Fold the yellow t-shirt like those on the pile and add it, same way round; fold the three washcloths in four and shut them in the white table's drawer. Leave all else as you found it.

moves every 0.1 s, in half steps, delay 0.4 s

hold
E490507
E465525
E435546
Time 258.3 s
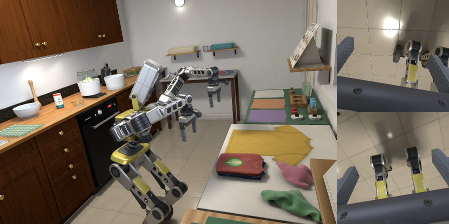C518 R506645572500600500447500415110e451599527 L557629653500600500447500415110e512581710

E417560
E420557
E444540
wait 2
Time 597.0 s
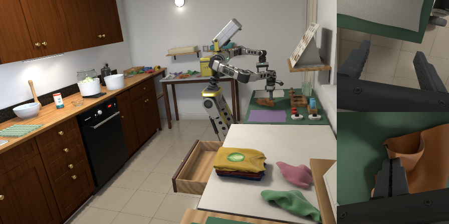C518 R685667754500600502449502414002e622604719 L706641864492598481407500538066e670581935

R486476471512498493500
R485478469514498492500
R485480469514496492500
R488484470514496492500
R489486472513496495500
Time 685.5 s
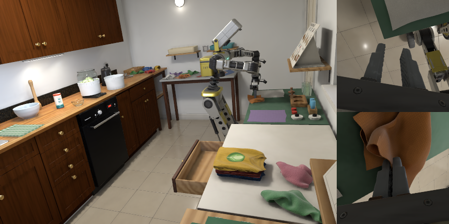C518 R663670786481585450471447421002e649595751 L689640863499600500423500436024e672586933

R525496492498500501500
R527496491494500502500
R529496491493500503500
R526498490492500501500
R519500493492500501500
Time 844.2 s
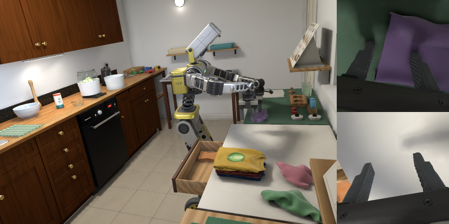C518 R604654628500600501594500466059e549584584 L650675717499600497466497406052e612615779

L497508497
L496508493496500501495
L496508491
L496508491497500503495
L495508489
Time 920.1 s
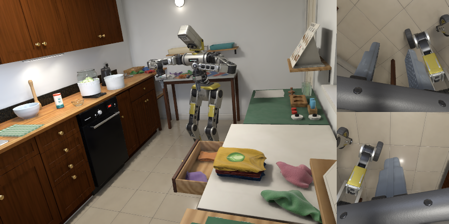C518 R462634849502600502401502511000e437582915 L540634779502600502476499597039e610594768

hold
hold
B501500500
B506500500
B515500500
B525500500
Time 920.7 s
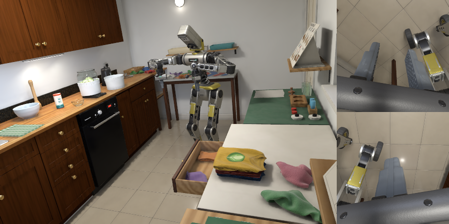C518 R462634851502600502401502513000e438582918 L539634780502600502478499598039e608594767

B534500500
B542500500
B550500501
B556500501
B561500500
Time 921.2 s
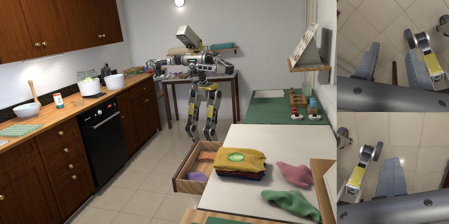C518 R457634845502600502401502513000e434582914 L534634774502600502478499598039e604594763

B564500500
B567500501
B568500501
B568500500
B567500500
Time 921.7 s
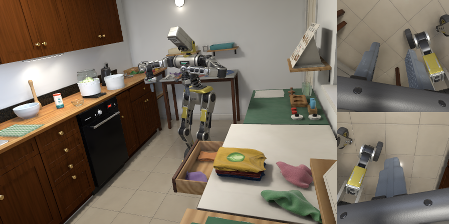C518 R437634823502600502401502513000e415582893 L514634752502600502478499598039e585594743

B564500501
B560500501
B554500500
B548500500
B541500500
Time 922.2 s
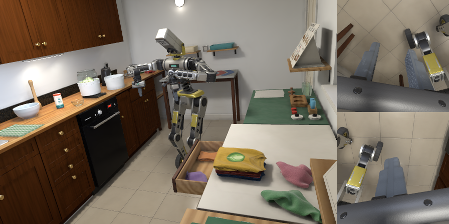C518 R412634795502600502401502512000e390582865 L489634725502600502478499597039e560594715

B533500500
B523500500
B514500500
B506500501
B507500504
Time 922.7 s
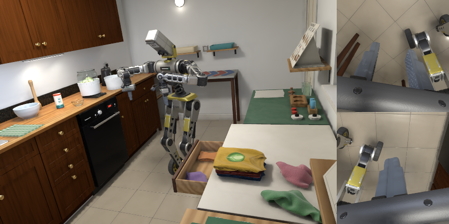C518 R393634775502600502401502512000e371582844 L471634705502600502478498597039e541594694

B515500510
B527501517
B538501523
L500502497 B547501528
B554501533
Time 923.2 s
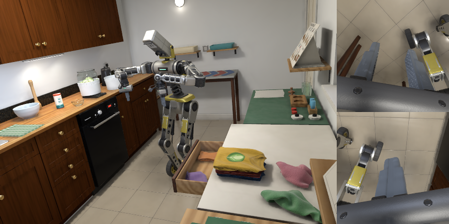C518 R390633770502600502401502511000e366582838 L468634700502600502477499597039e537594689

R500500497 B559502536
B563502539
B566503541
B567503541
B565502540
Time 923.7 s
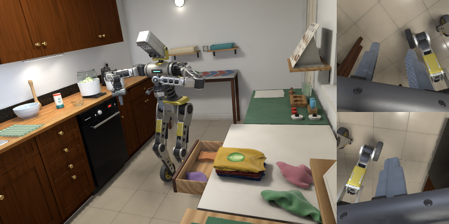C518 R380634745502600502400502503000e350582810 L464634683502600502468499595039e534594677

B562502539
B557502536
B551502532
B544501527
B535501521
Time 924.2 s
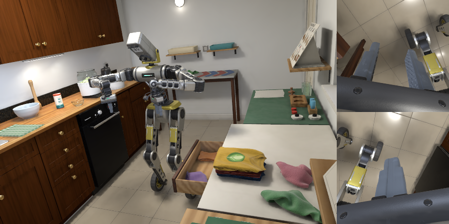C518 R368634696502600503401502486000e329582760 L462634649501600502453499588039e532594657

R499500503 B524500515
B514500509
B506500503
B505500500
B512500500
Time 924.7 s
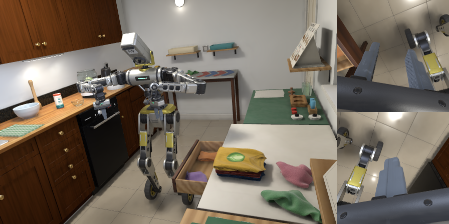C518 R365634665501600503403502476000e319582721 L463634627501600503444498583039e532594642

B522500500
B530500500
B537500500
B544500500
B550500500
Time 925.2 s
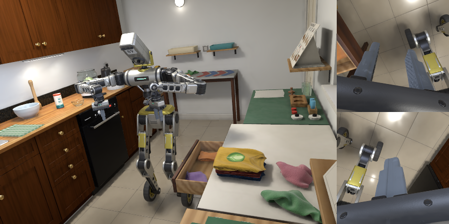C518 R364633659501600502403502475000e317582714 L463634623501600502443499582039e531594638

B555500501
B559500501
B563500500
B566500500
B569500500
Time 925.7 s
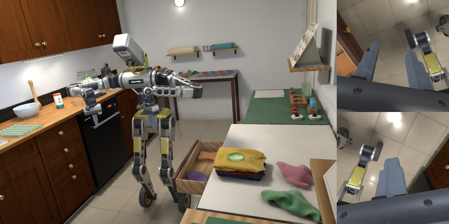C518 R356634638501600503403502475000e310582694 L454634601501600502443499582039e524594618

B571500500
B571500500
B570500501
B569500501
B567500500
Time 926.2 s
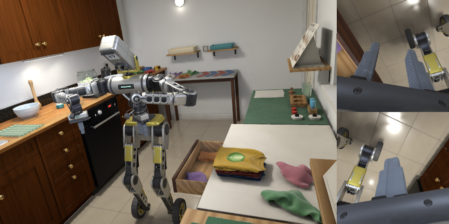C518 R345634607501600503403502475000e298582661 L443634571501600502443499582039e512594585

B564500500
B561500500
B556500501
B551500501
B544500500
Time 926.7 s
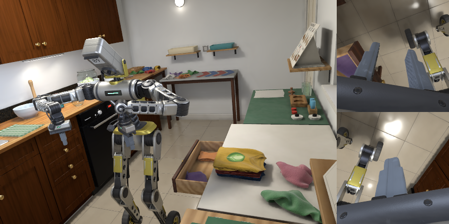C518 R332634571501600503403502474000e284582625 L430634535501600503443499582039e498594550

B538500500
B531500500
B524500500
B516500500
B508500500
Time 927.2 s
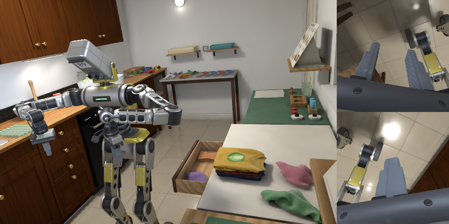C518 R321634543501600503403502474000e274582597 L420634507501600503443498582039e488594522

B505500502
B510500508
B521500515
L499502496 B532501523
B542501530
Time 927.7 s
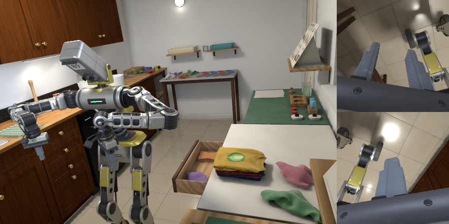C518 R317634532501600503403502474000e270582586 L416634496501600503443499582039e484594511

B551502536
B557502540
L501502498 B562502544
R502500498 B565503546
B566503548
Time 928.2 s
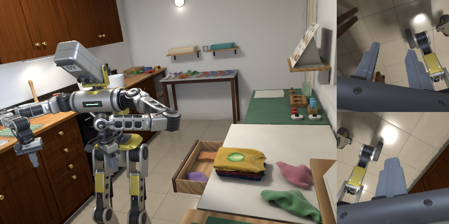C518 R318633515501600503405502468000e268582566 L419634486501600502437499578039e486594505

B566503548
B564503546
B560503543
B554502539
B548501534
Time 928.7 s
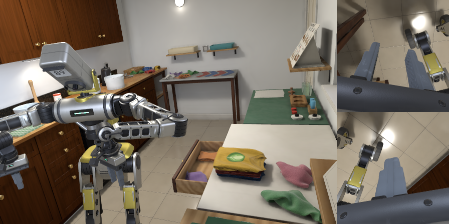C518 R327634466501600503413502451000e267582511 L431634456500600503424499565039e493594489

B539501528
B530501522
R500498504 B519500514
R498498504 L498498502 B509500506
B506500501
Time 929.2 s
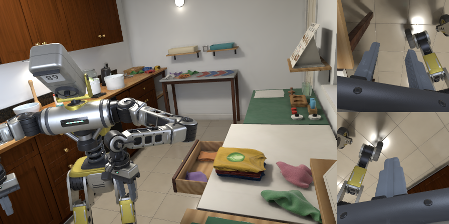C518 R340634427500600503421502438000e275582462 L445634433500600503415498553039e501594475

B512500500
B524500500
R500504496 B536500500
B545500500
B553500500
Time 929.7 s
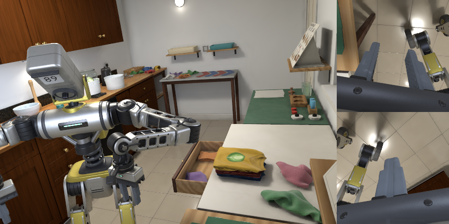C518 R344633419500600503423502436000e278582447 L448634428500600503413499550039e504594470

B559500501
B563500501
B565500500
B566500500
B565500500
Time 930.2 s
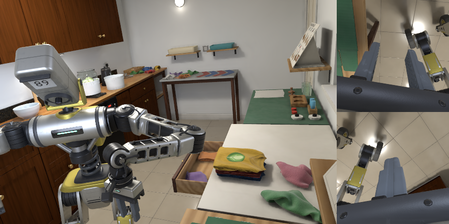C518 R346634396500600503424502436000e280582427 L450634405500600503413499550039e506594450

B562500500
B558500500
B551500501
B543500501
B533500500
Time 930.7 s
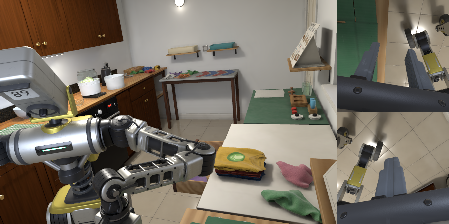C518 R349634360500600503424502436000e283582392 L453634369500600503413499550039e509594415

B523500500
B512500500
hold
hold
hold
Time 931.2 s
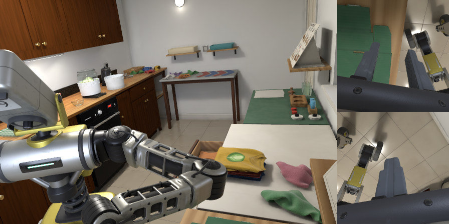C518 R351634336500600503424502435000e285582365 L456634345500600503413498550039e511594389

hold
hold
L505500488
L511502473500500500513
L514504461
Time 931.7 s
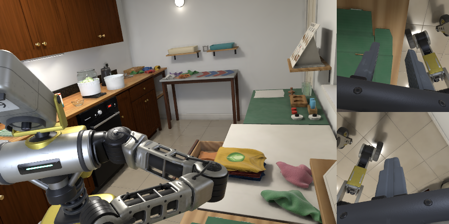C518 R351634334500600503424502435000e286582363 L456634344500600503413499550039e511594386

L517504453498498500512
L522504442
L525506434498498500513
L528508426
L530508423498500500511
